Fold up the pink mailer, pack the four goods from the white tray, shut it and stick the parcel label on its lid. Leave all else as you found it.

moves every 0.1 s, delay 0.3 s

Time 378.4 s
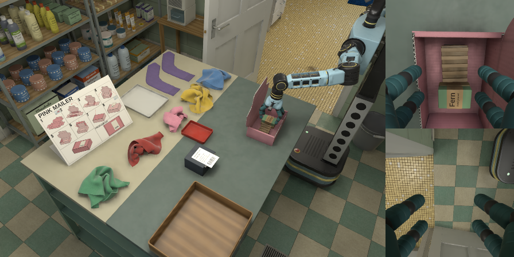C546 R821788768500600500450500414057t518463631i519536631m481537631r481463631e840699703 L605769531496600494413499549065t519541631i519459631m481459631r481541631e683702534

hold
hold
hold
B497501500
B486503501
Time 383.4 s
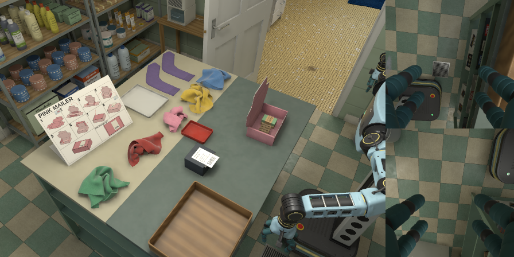C546 R780788615500600500455500411057t518463631i519536631m481537631r481463631e803699551 L580766365497600494410500544065t519541631i519459631m481459631r481541631e657700372

R469491503500497500500t500512500i500488501m500488500r500512500 L500495532500503500500t500488500i500512500m500512500r500488500
R452486505500483500500t500512500i500488500m500488500r500512500 L500491551500515499500t500488500i500512500m500512500r500488500
R441484507500466500500t500504499i500494499m500494499r500506499e494502524 L499490560500529498500t500490500i500511500m500511500r500488500
R436482507500452500500t500513496i500481494m500481494r500519494e493506529 L499489566501540498500t500493499i500510498m500510498r500490498
R434481506499446500500t500505499i500494499m500493499r500506499e491509534 L499489567501544498500t500496500i500504500m500504500r500496500
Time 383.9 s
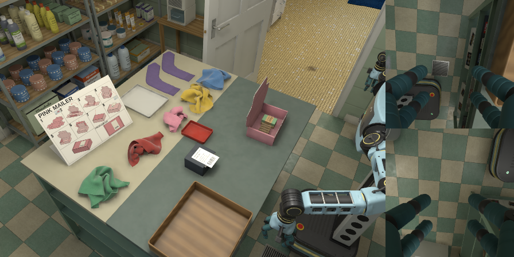C546 R771786616500600501459501409036t518474632i519526631m481527632r481473631e802698554 L580765372497600494412500548044t519530631i519469631m481469631r481531631e658700373

R435480506499444501500t500510498i500487496m500486496r500513496e488510537 L499489568502546498500t500493499i500510498m500510498r500490498
R435481505500443501500t500495502i500507503m500507503r500493503e484512540 L500489568502546498500t500486496i500521493m500521493r500478493
R435481506500443501500m500508502r500493502e481515542 L500490568502546497500t500497499i500505499m500505499r500494499
R434481506500443501500 L500489567501545498500t500506501i500493502m500493502r500508502
R434480506500443501500r500496501 L499490567501545498500t500509503i500488504m500488504
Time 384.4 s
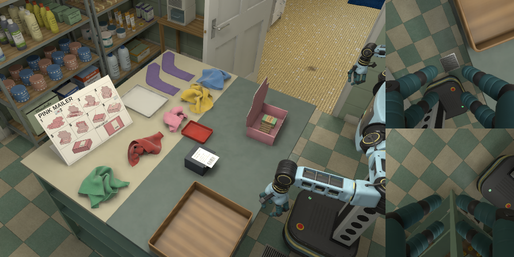C546 R744778618501600500532500405014t518484629i519514629m481514629r481486629e798701568 L580760400497600496456502590016t519517629i519485629m481485629r481515629e652704374

R434480505500443501500i500502500 L499489567501545498500
R435480504500443501500 L499489567502545497500
R435480503500443501500 L500489567502545498500
R435481500500443501500 L500489567504545499500e463526540
R435481497500443501500 L501489567507544501500e469511537
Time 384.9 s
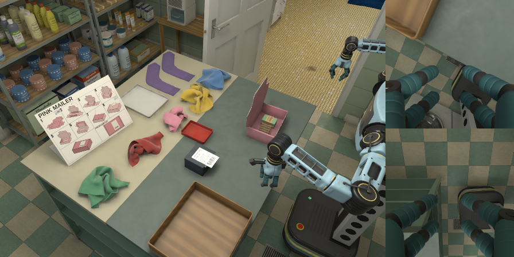C546 R716769620501600500592499461028t518477631i519522631m481523631r481478631e785708587 L579756429499600499521501598028t519523631i519478631m481478631r481522631e637720382

R436481491500443501500 L501489567510544502500e474499533
R437480486501443501500 L501489566512544502500e477499533
R437480481501443501500 L500489565513544502500
R438481477501443501500 L500489565514543502500
R440482473500443504500 L498490566514543502500e481498540
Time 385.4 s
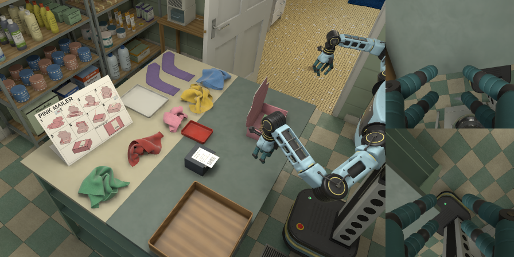C546 R689761619500600499591500542029t518477631i519522631m481523631r481478631e762718602 L579751457500600509575494565029t519523631i519478631m481478631r481523631e623726397

R441482471499443508500 L497492566514543503500
R443482470497444512500e454503502 L495494566514543503500
R443482470496445514500e457499500 L493497566514543503500
R442483470495445515500e456499497 L489501566513543503500
R441485471495445516500 L485506564513541503500
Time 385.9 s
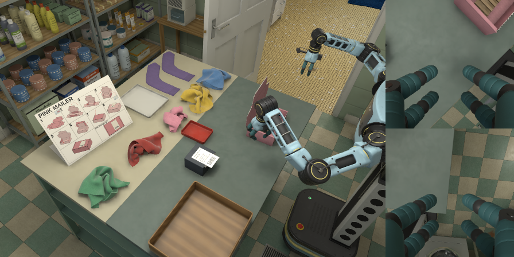C546 R663754608495600497530504595029t518477631i519522631m481523631r481478631e739722606 L577747485508597525599490506029t519523631i519478631m481478631r481523631e614725415

R439488473494445516500 L484508556510532502500
R438493476494445516500 L486509546507521502500
R437497479494446516500 L489508533504510502500
R437501481495448516500 L491506523
R443505485496461513500 L494504512
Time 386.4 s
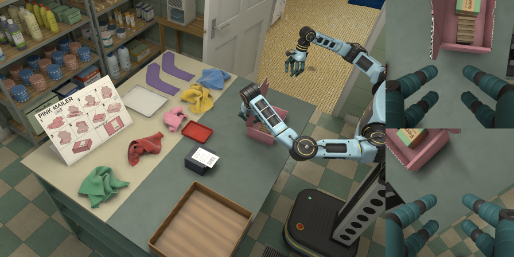C546 R637748596483596479451510586029t518477631i519522631m481523631r481478631e718722603 L572749511522592532588495454029t519523631i519478631m481478631r481523631e612722442

R452507488498477509500
R465507493
R475505496501498502500
R487503499501500501500 L502499499500500500500
R494502500
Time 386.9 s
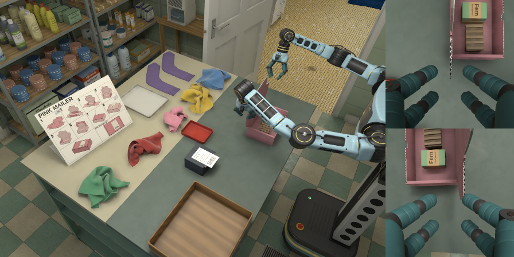C546 R614749590484592464413504549029t518477631i519522631m481523631r481478631e695719591 L569751517522592533587497451029t519523631i519478631m481478631r481523631e613719450

hold
hold
L502500499
hold
hold
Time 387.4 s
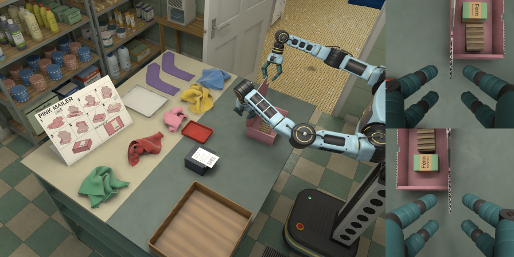C546 R610750590484592465413503549029t518477631i519522631m481523631r481478631e691718588 L569750517522592533587497451029t519523631i519478631m481478631r481523631e613719450

R502499499
R503499499 L503500499
hold
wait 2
R500511495 L506511503
R499523491 L509522507
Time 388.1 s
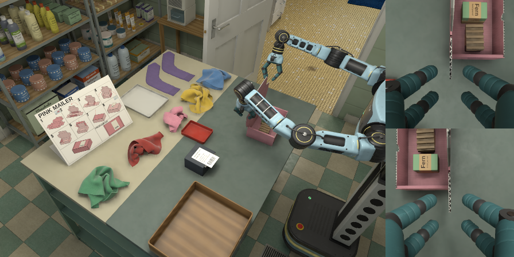C546 R610750590483592465413503549029t518477631i519522631m481523631r481478631e692718588 L569751517522592533587497451029t519523631i519478631m481478631r481523631e613720450

R498531488499500499500 L511530510
R497531488 L510530510500500499500
R498526490 L509525508
R499520492 L508519506
R501511495 L506511503
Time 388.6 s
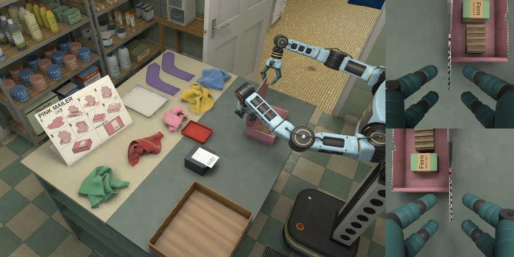C546 R609759587484592464413504549029t518477631i519522631m481523631r481478631e692722588 L571759520522592532587496451029t519523631i519478631m481478631r481523631e613724449

L504505501500499500500
R502501498
Rt500505500i500495500m500496500r500505500 Lt500495500i500505500m500505500r500495500
hold
R501499499t500505500i500495500m500496500r500505500 L501499499t500494500i500505500m500505500
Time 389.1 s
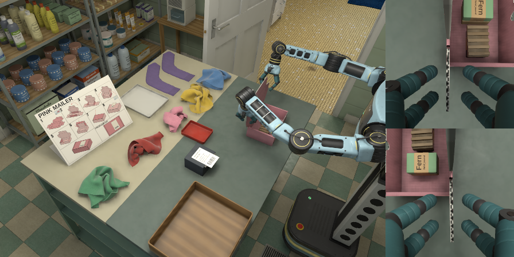C546 R609764585484592464413504549029t518477631i519522631m481523631r481478631e692725588 L573764522523592532587496451029t519523631i519478631m481478631r481523631e613727449

Rt500505500i500495500m500496500r500505500 Lt500494500i500505500m500505500r500495500
Rt500505500i500495500m500496500r500505500 Lt500494500i500505500m500505500
Rt500505500i500495500m500496500r500505500 Lt500494500i500505500m500505500r500496500
Rt500505500i500495500m500496500r500505500 Lt500494500i500505500m500505500r500495500
Rt500505500i500495500m500496500r500505500 Lt500494500i500505500m500505500
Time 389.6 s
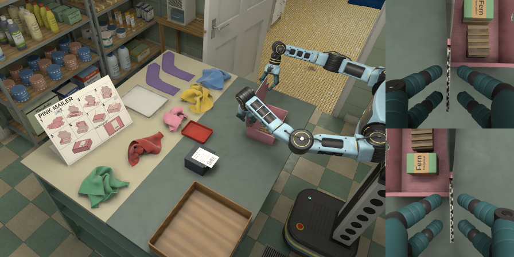C546 R609764585484592464413504549013t518485631i519515631m481517631r481485631e692725588 L573764522523592532587496451013t519514631i519485631m481485631r481516631e613727450

Rt500505500i500495500m500496500r500505500 Lt500494500i500505500m500505500r500495500
Rt500505500i500495500m500496500r500505500 Li500505500m500505500r500495500
Rt500504500i500499500m500496501r500505500 Lt500500499i500501500m500500499r500495500
Rt500501500m500496501 Lt500500499m500499500r500495500
Rt500502499i500497499m500499500r500501499 Lt500493497i500509497m500509497r500494498
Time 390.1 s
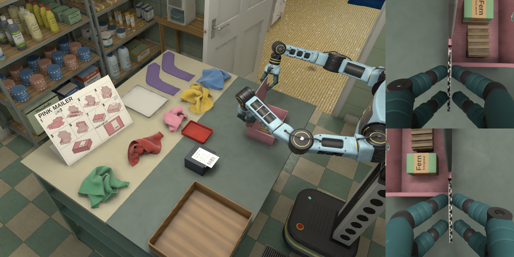C546 R609764585484592464413504549000t518493632i519509632m481511631r481492631e692725588 L573764522523592532587496451000t519507632i519491632m481491632r481509631e613727450

Rt500511494i500482491m500485492r500515492 Lt500482492i500524487m500524488r500481489
Rt500521488i500469481m500472482r500529481 Lt500475485i500535475m500536475r500469477
Rt500526483i500462471m500464473r500536472 Lt500473482i500537471m500537471r500466473
Lt500474483m500537472r500467474
Lm500536472
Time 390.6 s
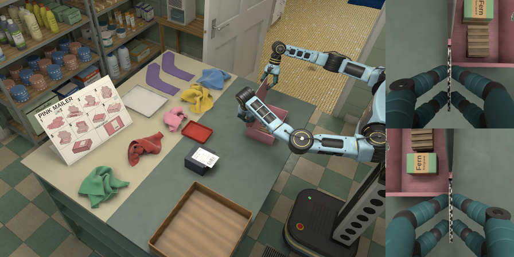C546 R608765585484592464413504549000t518495631i519508631m481508630r481495631e692725588 L573764522523592532587496451000t519505631i519493631m481493631r481506630e613727450

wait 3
R506499497501511500500 L506499497500489501500
R510499494502523501500 L510499495500477502500
R514499490502534501500 L516499493500466503500
R515499487502539502500 L519499493500461503500
R514499485501542502500 L520499495501457502500
R512499485501544502500 L519499497501456502500
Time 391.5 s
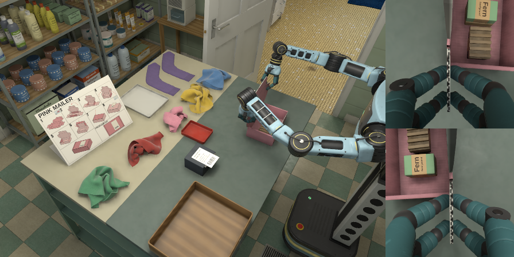C546 R610765584479592468421503562000t518495630i519508631m481508630r481496630e699728593 L574764522516592535594497465000t519505631i519493631m481493631r481505630e613730441

R510499484500544501500 L518499500501456501500
R507499484500544501500 L517499502501457500500
R504500484499543501500 L515499504501457500500e501505505
R502500484499542501500 L514499506501457500500e501506513
R500499485499542500500 L513499508501457500500
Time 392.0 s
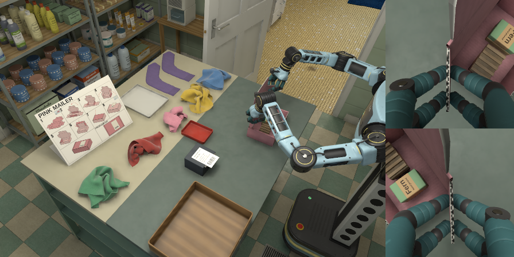C546 R614764578463592489471500596000t518495630i519507631m481508630r481496630e708730598 L581764521490592537597501525000t519505631i519493631m481493631r481505630e613734431

R498499485500542500500 L512499509501458500500
R497499486500540500500 L510499510501460500500
R497500488500536501500 L509499509501464501500
R500501489501527504500 L509501505503473503500
R505503490503518508500 L510502501505482507500
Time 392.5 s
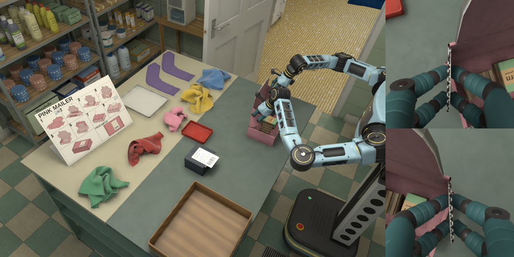C546 R614764573463592512531500595000t518495630i519507631m481508630r481496630e702730595 L586764524470592525565501576000t519505631i519493631m481493631r481505630e614735439

R511506491507510513500 L513506495508490512500
R516509490509505517500e519516508 L516509491510495517500
R518512490511502520500t500525484i500464473m500465473r500533474 L517511489512498519500
R518514490511500521500 L517513489512500520500
R517516492512499521500 L516515489512501521500
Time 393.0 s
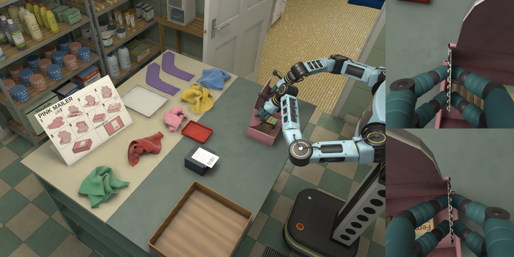C546 R615765569460587528559501581000t518494631i519507631m481508630r481496630e701733594 L590766525455587519539499592000t519506631i519493631m481493631r481505630e614738439

R516517493512498520500 L516515490511502521500
R514516493512497518500e515503506 L515514493510503520500e497489482
R511515493511496515500e501469509 L513513494508505517500e486453493
R509511498509495510500e495455510 L507510493504506512500e485441498
R507507501506494504500e497461508 L502506493500506507500e490455498
